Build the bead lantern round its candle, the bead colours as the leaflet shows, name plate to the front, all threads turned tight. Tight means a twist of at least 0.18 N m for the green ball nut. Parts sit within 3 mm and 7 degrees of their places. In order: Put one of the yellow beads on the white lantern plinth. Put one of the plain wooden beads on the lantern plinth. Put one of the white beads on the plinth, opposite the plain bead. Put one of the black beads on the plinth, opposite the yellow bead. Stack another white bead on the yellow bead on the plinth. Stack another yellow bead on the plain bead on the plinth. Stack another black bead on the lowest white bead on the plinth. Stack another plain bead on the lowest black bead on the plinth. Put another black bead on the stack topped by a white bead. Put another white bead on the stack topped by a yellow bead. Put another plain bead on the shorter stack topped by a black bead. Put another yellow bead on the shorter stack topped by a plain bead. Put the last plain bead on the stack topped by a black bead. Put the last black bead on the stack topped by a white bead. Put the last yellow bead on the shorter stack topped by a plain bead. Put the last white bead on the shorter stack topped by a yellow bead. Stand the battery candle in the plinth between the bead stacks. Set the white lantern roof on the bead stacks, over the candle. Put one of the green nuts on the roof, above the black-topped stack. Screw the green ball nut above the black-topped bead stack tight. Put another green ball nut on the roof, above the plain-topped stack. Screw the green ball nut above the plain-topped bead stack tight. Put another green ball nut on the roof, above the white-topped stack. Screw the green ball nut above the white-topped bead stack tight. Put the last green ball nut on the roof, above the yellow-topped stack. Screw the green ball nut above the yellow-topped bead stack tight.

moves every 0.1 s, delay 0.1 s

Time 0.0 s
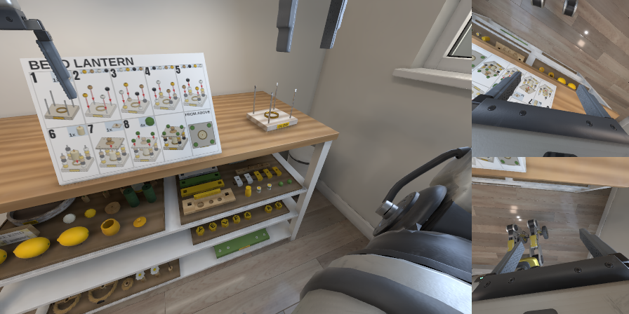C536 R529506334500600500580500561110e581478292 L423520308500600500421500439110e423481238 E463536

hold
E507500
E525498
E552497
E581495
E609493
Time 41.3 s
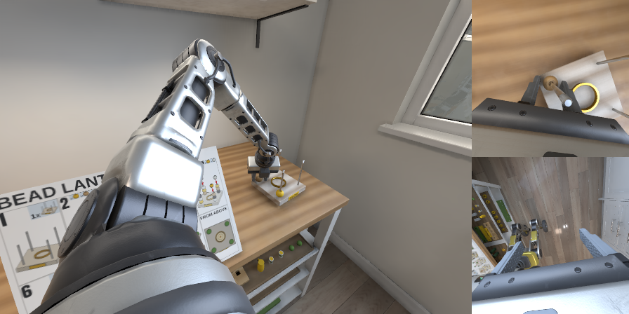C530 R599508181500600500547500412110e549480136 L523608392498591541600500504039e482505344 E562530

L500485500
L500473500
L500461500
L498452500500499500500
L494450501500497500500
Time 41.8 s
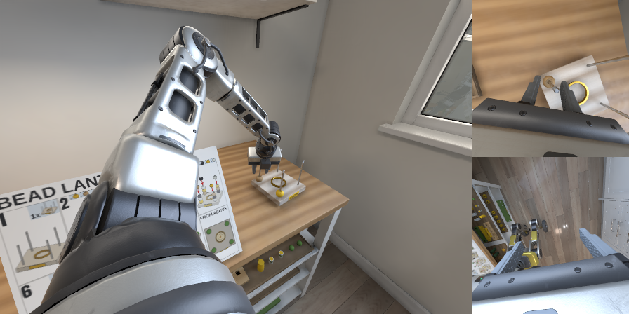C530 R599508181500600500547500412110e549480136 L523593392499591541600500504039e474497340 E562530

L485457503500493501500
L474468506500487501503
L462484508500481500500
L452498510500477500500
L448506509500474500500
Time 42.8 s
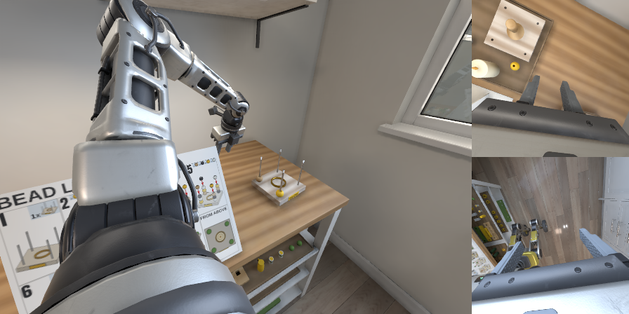C530 R599508181500600500547500412110e549480136 L483580397473591530574500567042e458492334 E562530

L448512492500472501500
L449512489500473501500
L450512485500473500500
L451512481500472500500
L453513478500473501500
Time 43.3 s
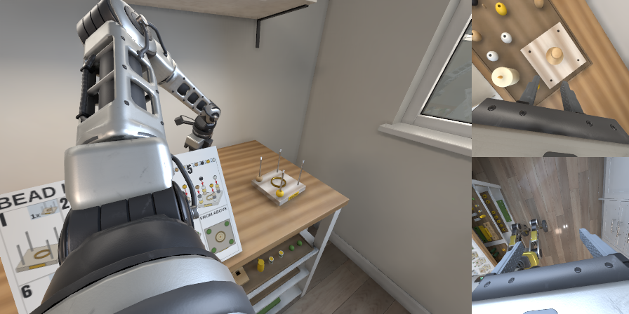C530 R599508181500600500547500412110e549480136 L451588391461592510524500597042e451493333 E562530

L455513474499474501500
L458514470499475500500
L461513468500476500500
L467511469500479500500
L474511472500483500500
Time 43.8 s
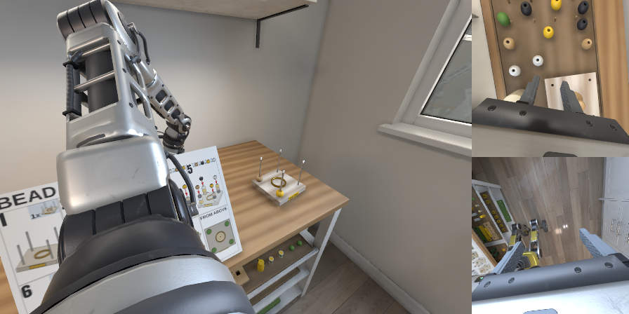C530 R599508181500600500547500412110e549480136 L429594377460591492479500598042e447493331 E562530

L482514479500488500500
L489516487500492500500
L495514494
L498511498
L500506500
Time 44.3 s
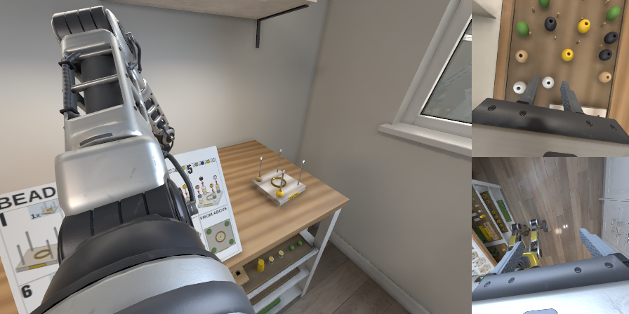C530 R599508181500600500547500412110e549480136 L420602367463592484460500591042e445496332 E562530

hold
hold
L500500500
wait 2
L501506500
L503513501
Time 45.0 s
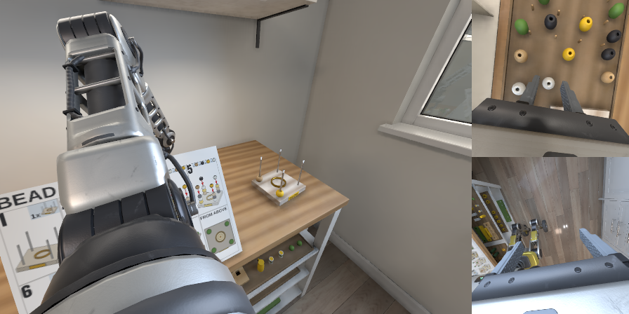C530 R599508181500600500547500412110e549480136 L420604367463591484460500592042e445496332 E562530

L502517501
L500517500
L500513500
L500508500500500501470
hold
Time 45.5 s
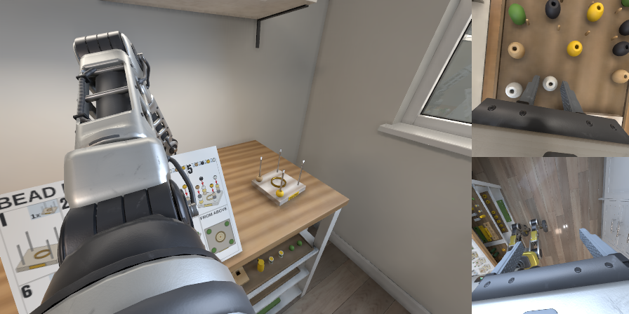C530 R599508181500600500547500412110e549480136 L421612368462591484460500592028e445502336 E562530

L500501500500500500500
hold
L500499500
L500494500
L501486500
L503473501500502500500
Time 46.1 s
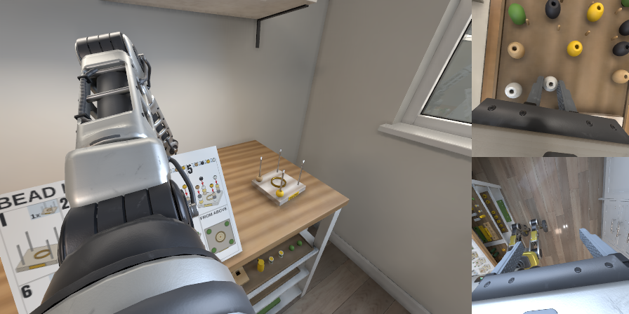C530 R599508181500600500547500412110e549480136 L421611368462591484460500592027e445501336 E562530

L508463503500505500500
L518460507500511500500
L529462512499518500500e506476483
L537468516499524500500
L541473518500527500500
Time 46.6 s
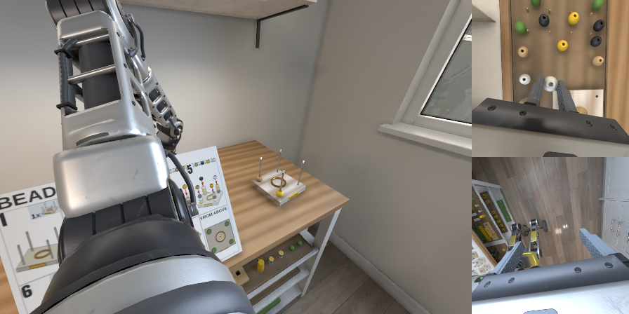C530 R599508181500600499547500412110e549480136 L429592371460591490476500597027e448489328 E562530

L542475518500528500500
L543475518500528500500e493496492
L543476518500528499500e481505494
L543476519500528499500e481510499
L544476518500528500500e488510503
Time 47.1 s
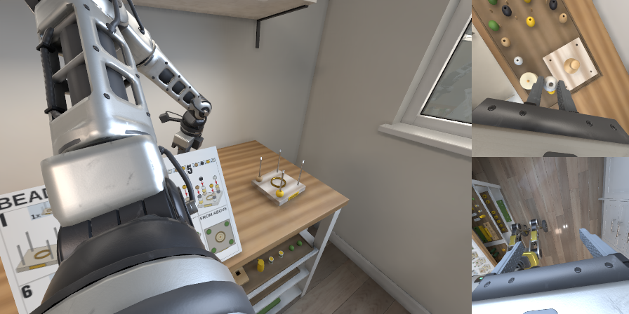C530 R599508181500600500547500412110e549480136 L452578381461591512529500596027e447485323 E562530

L545477517500528500500e497506505
L546478515500528500500e503503505
L547479514500528500500
L548481512500528500500
L548482510500529499500
